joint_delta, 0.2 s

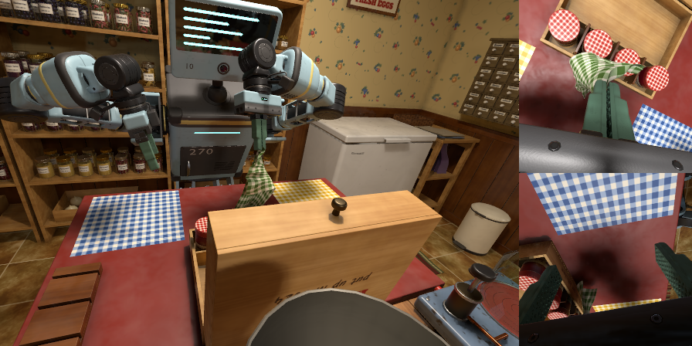R joints 150 58 -85 117 -59 93 153, 419 -215 185, 5 26 -96, -100 -2 -6, 100. L joints 149 16 -77 91 -89 102 -88, 528 33 254, 43 -1 -90, 26 -96 13, 2. Torso joints 310. Base. Camera 1062 -180 468, -83 34 -45, 33 94 11

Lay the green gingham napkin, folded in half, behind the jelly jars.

L490509501555502496544499
